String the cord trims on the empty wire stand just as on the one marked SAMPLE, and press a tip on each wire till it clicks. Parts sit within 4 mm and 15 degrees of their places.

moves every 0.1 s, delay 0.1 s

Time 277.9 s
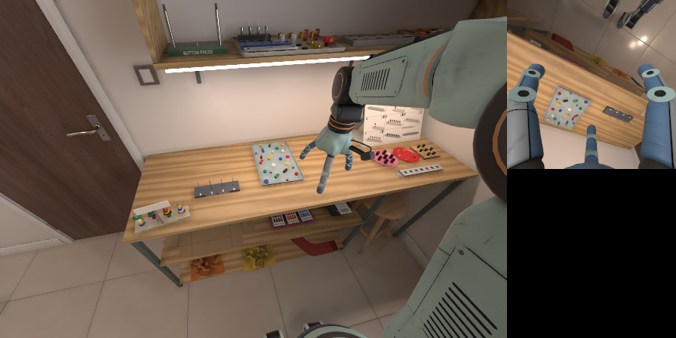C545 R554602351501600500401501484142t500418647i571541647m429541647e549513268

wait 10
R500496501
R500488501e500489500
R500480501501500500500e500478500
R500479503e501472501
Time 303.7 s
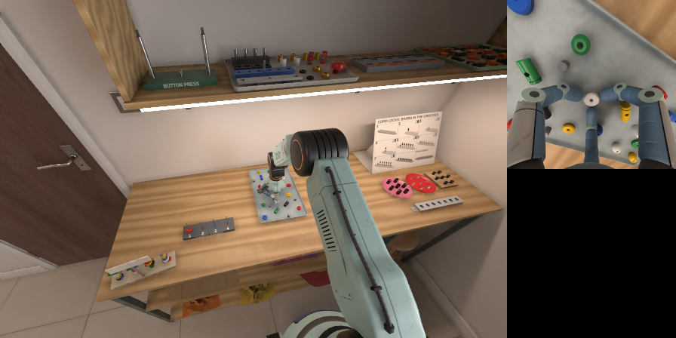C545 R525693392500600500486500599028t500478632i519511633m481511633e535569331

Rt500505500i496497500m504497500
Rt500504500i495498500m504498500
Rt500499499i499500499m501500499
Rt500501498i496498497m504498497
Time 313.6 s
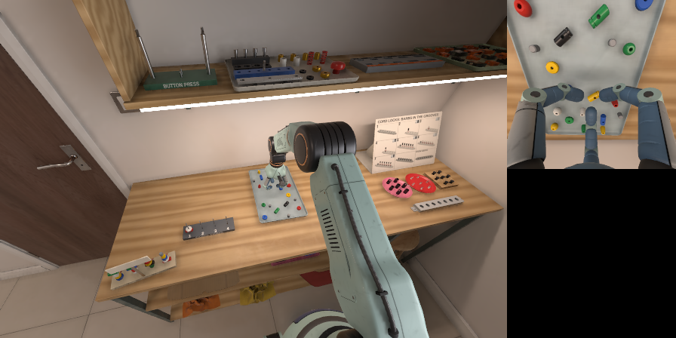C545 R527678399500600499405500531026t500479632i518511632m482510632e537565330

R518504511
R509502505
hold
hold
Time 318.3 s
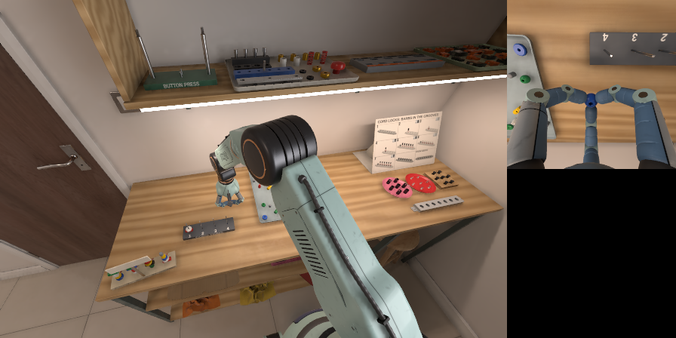C545 R472671368500600501405500531015t500484631i513508631m487507631e509552313

R455499474
R454499475
R454500474
R455500474
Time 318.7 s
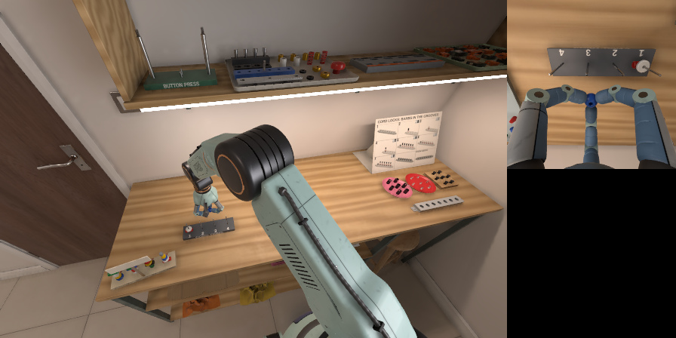C545 R452670357500600500405500531015t500484631i513508631m487507631e499554307

R458500476
R462499478
R472500484
R484500491
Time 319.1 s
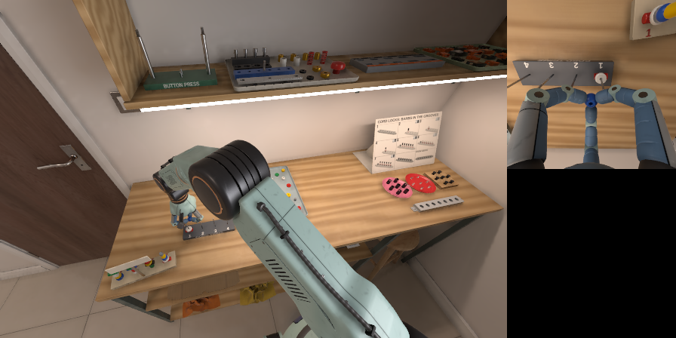C545 R434670347501600500405500531015t500484631i513508631m487507631e490558302

R492500496
hold
hold
hold
hold
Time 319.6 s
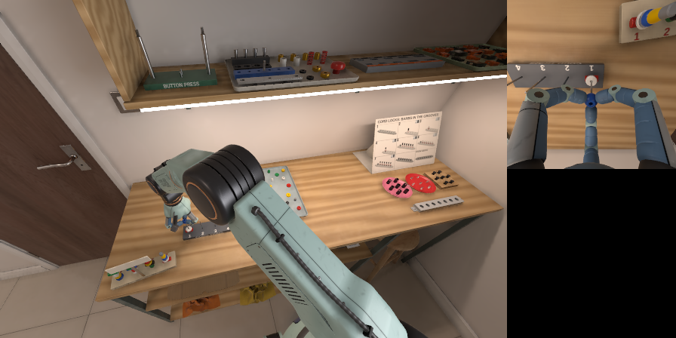C545 R431670346500600500405500531015t500484631i513508631m487507631e487559300

hold
Ri495496498m505496497
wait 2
R500501500
R500503500
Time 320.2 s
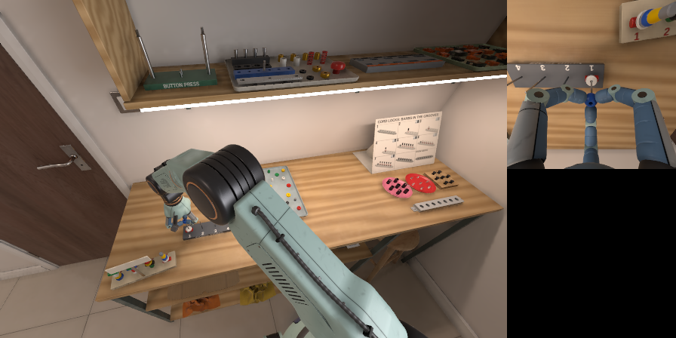C545 R431670346500600500405500531015t500484631i513507632m487506632e487559300

R500505500
R499505500
R499505501
R500505501
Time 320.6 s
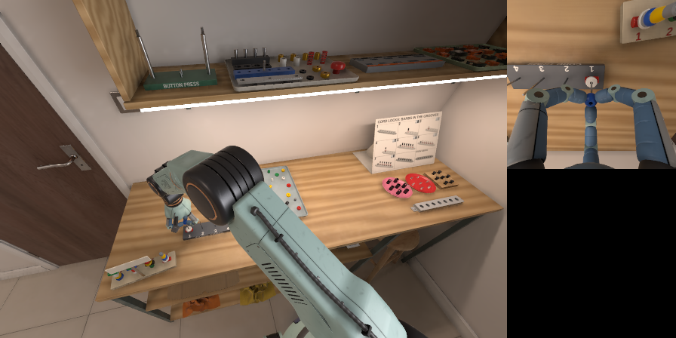C545 R431672346500600500405500531015t500484632i513507632m487506632e487560300

R500505500
R500505500
R500504500
hold
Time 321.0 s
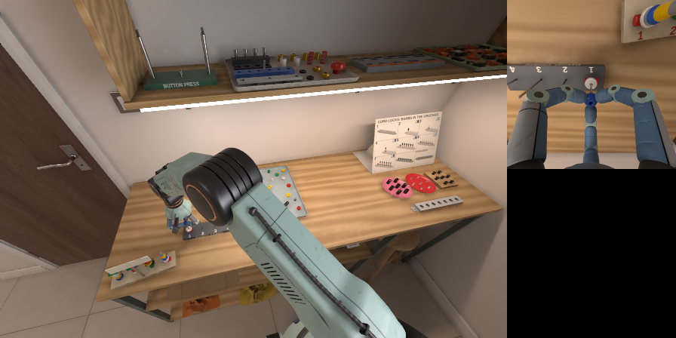C545 R431674346500600500405500531015t500484632i513507632m487506632e486561301

hold
hold
R500504500
R500509500
R500516500
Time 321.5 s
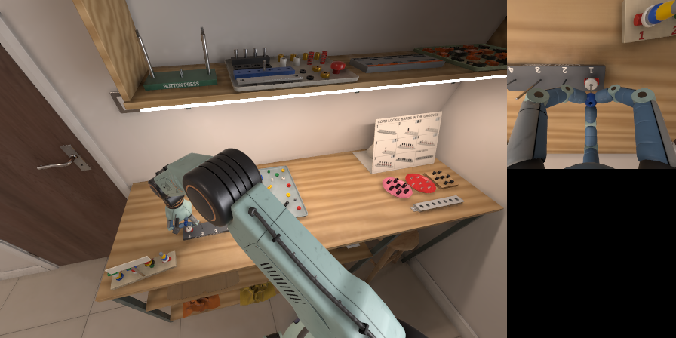C545 R431675346500600500405500531015t500484632i513507632m487506632e486562301

R500519500
R500517500
R500511500i495497496m505497497
R500506500
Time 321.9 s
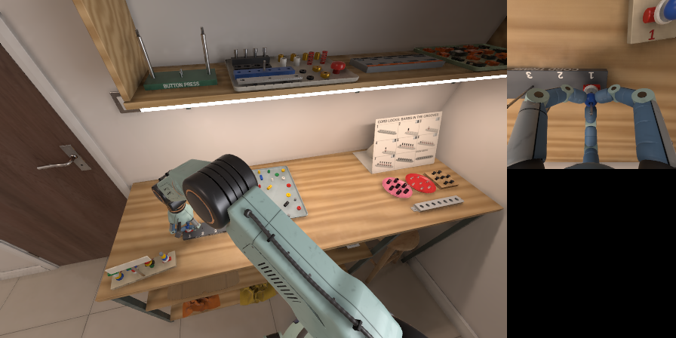C545 R431682346500600500405500531015t500484632i513507632m487506632e485566302

hold
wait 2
Rt500503499i496498498m503498498
Rt500501499i499499499m501499499
Rt500499500i501500500m499501500
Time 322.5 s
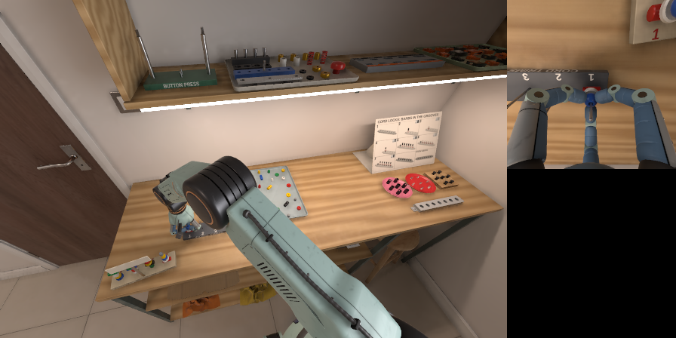C545 R431683346500600500405500531015t500484632i513507632m486506632e484567303

R500500500t500497500i503501500m497502500
Rt500497500i503502500
hold
Rm498501500
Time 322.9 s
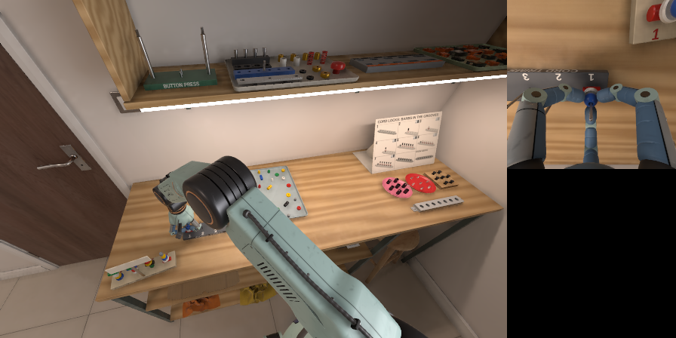C545 R431683346500600500405500531021t500480632i516509632m484508632e484567303

Ri501501500m499502500
Rt500499501m499502501
hold
Ri501501501
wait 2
R500493500t500502499i498499499m502499499
R500485500t500504498i495497497m505497497
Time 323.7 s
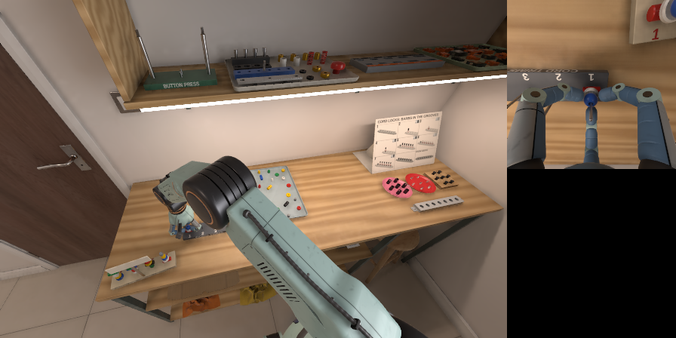C545 R431683346500600500405500531025t500479633i518510633m482510633e484567303

R500472500t500502499i498499499m502499499
R501461500t500503499i496498498m504498498
R503453503t500499501i500500501m500500501
R507454508t500501500i497498499m502499499
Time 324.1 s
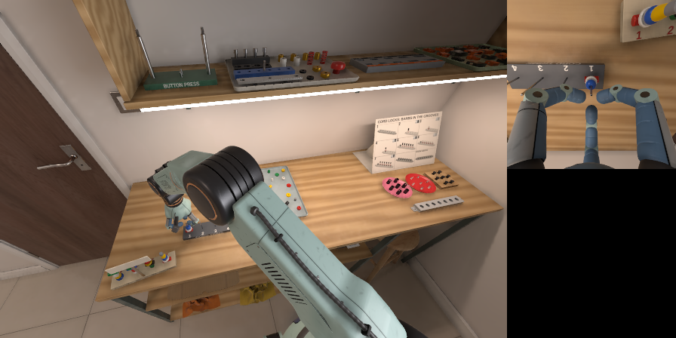C545 R431670346500600501405500531017t500483631i514508631m486508631e487560301

R518472521t500499501i502501502m498501502
R529494533501500500500
R533506539503500500500t500499501
R534509541504500501500
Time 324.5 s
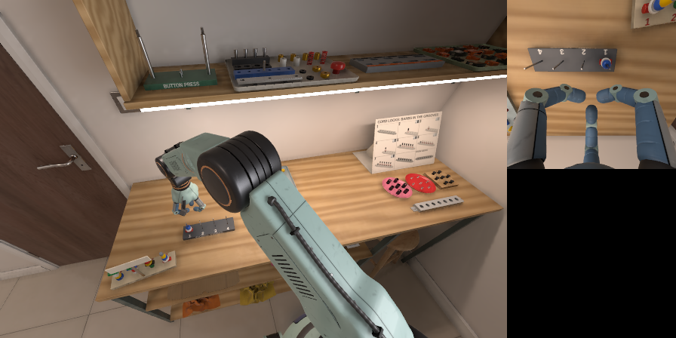C545 R440660356499600502405499531019t500482632i515509632m485509632e494554302

R535511540504500501500
R535511540505500501500
R534510539505500501500
R534510539505500501500
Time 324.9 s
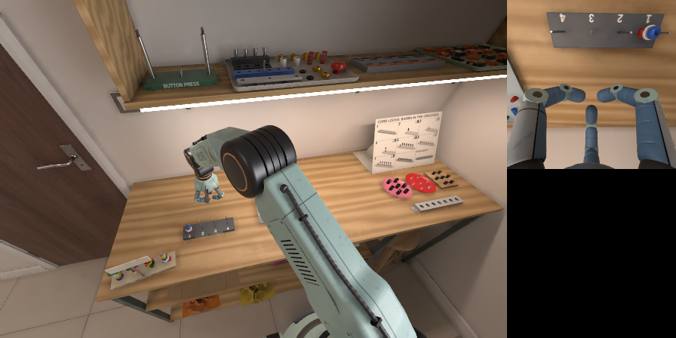C545 R455665374498600508405496531020t500482633i515509633m485509632e501556310

R534511539506500501500
R534511539506501501500
R534510540506501501500
R534510540506500501500
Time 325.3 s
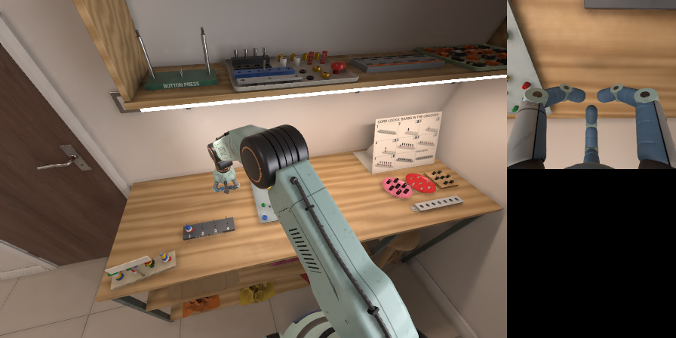C545 R470669391496599515405492531020t500482633i515509633m485509632e508559317

R534510540506500501500
R535511539506500501500
R534510539506500501500
R535510540505500501500
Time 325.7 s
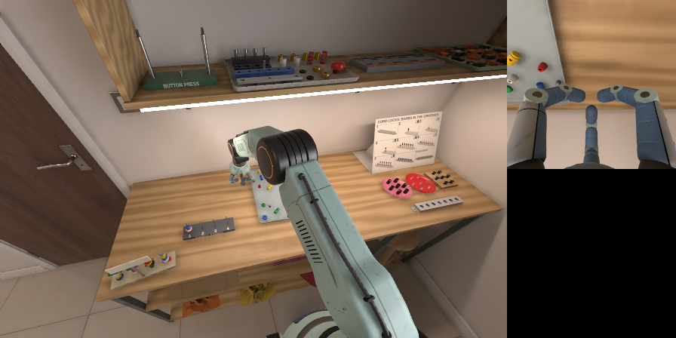C545 R483673406495597522405488530020t500482633i515509633m485509632e516566325

R535511540505500501500
R534511539505500501500
R531510536504500500500
R528509533503501500500
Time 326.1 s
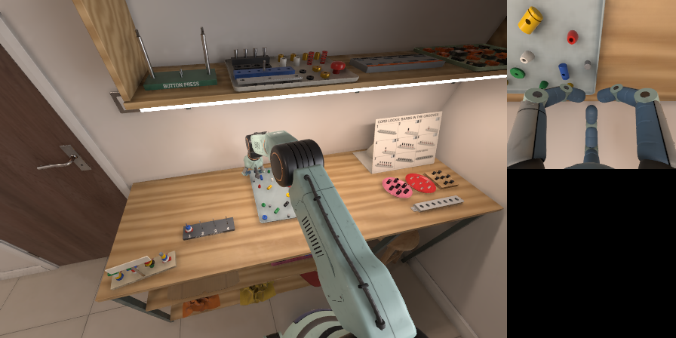C545 R500678425493596529405485528020t500482633i515509633m485509632e524577332

R521507525503501501500
R513504515
R506501507
hold
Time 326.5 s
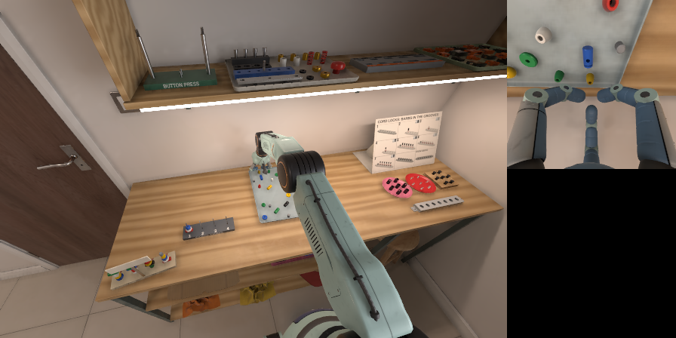C545 R508681434493595531406483529020t500482633i515509633m485509632e529589335

hold
hold
R500500500
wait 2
R500506500
R500513501
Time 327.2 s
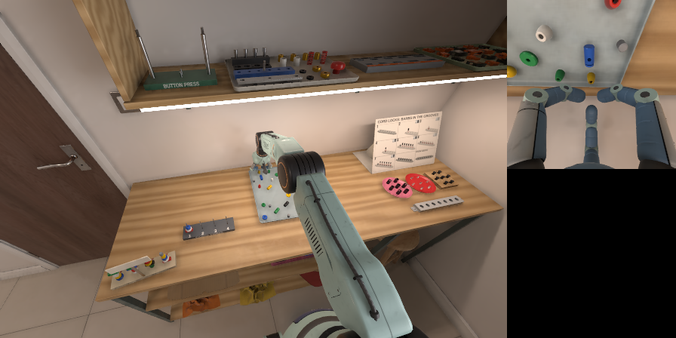C545 R508681435493595532406483529020t500482633i515509633m485509632e530590336

R500519501500499499500
R500521500
R500519500
R500514500
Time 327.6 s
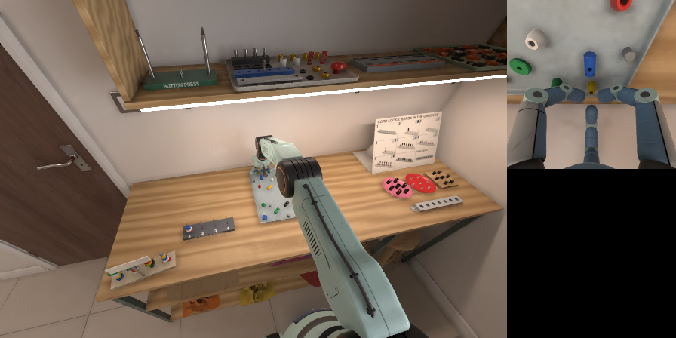C545 R508688435493595531405484528020t500482633i515509633m485509632e530596336

R500508500
R500502500
hold
hold
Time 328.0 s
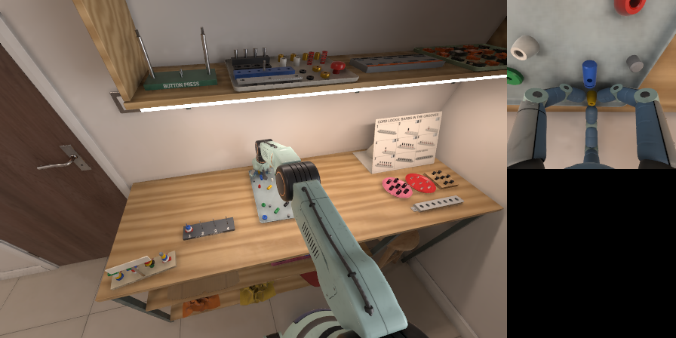C545 R508691435493595532405484528020t500482633i515509633m485509632e529599336

Rt500505500i496498500m504498500
hold
Rt500505500i496497500m504497500
Rt500504500i496497500m504497500
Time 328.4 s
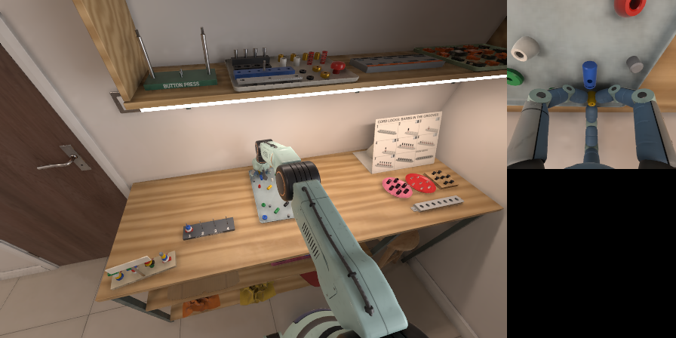C545 R508691435493595532405484528013t500486633i512507633m488507633e529599336

Rt500499500i499500500m501500500
Rt500501498i497498497m503499497
Rt500504497i494497495m506497495
Rt500505497i493496495m507496495
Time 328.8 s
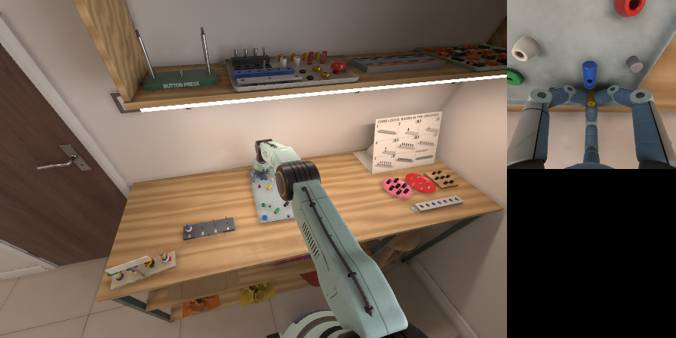C545 R508691435493595532405484528011t500486632i512507633m489506632e529599336

Rt500505497i493496495
Rm505497497
hold
Ri493495495
hold
R500499500
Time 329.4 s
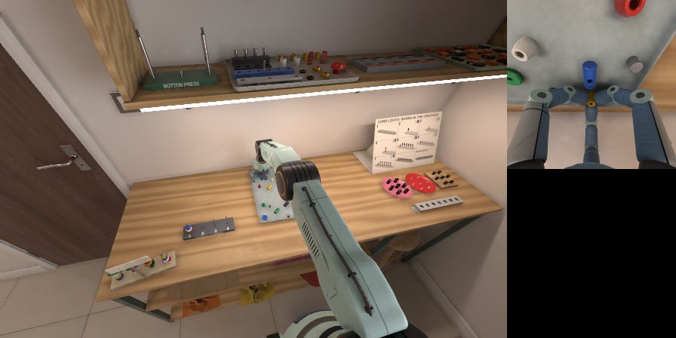C545 R508691435493595532405484528010t500486632i511507633m490506631e529599336

R500493500
R498486499
R491478490
R482475478
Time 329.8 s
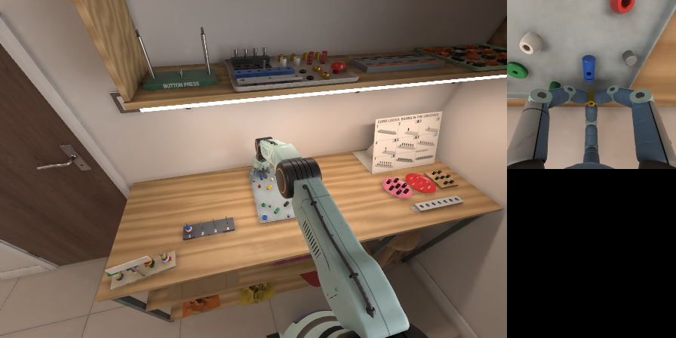C545 R508687434493595532405484528010t500486632i511506633m490506631e529596336

R473479468499500500500
R467488461497500500500
R465492458497500499500
R465492458497500499500t500505496m504498498
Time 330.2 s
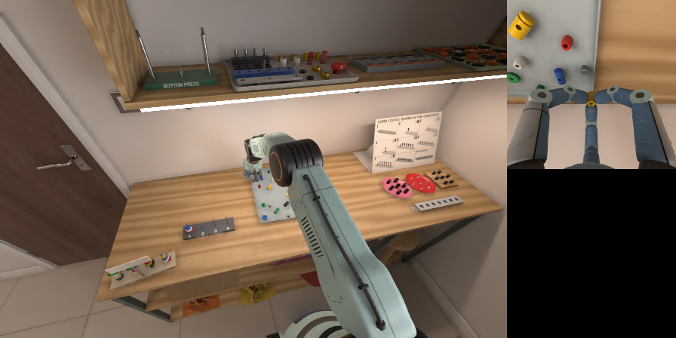C545 R495680420493595530405484528010t500486632i511506632m490506631e523577331

R464492458496500499500
R463493458496500499500
R464493458496500499500
R464492458496500499500
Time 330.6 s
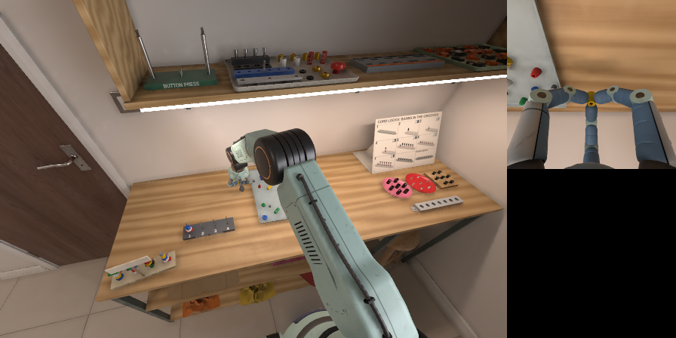C545 R480676402495596526405487529010t500487632i511506632m489506631e515565323

R464492458496500499500
R464493458496500499500
R464492459496500500500
R464492459496500500500i494494494
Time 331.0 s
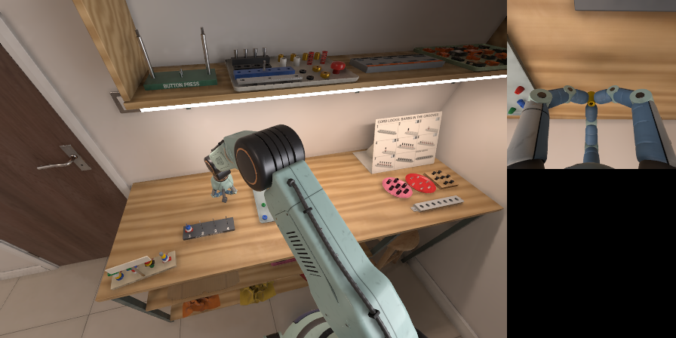C545 R464673383496598522405489530010t500487632i511506632m489506631e506558315

R464493458496500499500
R464494458496500499500
R464495459496500499500
R464496459496500500500
